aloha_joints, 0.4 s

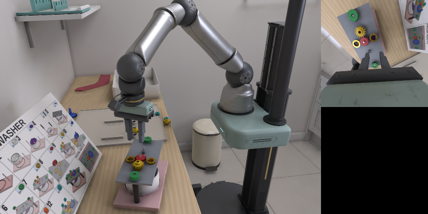R joints -5 41 46 87 -32 65 -3, 503 331 962, 0 0 -100, 87 -48 0, 30. Torso joints 486. Base. Camera 489 995 1372, -9 -90 -42, -99 11 -3
[-0.090, 0.714, 0.812, 1.526, -0.552, 1.137, -0.052, 0.27, 0.486, 0.000, 0.000, 0.000]

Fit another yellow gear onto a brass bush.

[0.113, 0.616, 0.798, 1.726, -0.507, 1.020, -0.007, 0.27, 0.487, 0.000, 0.000, 0.000]
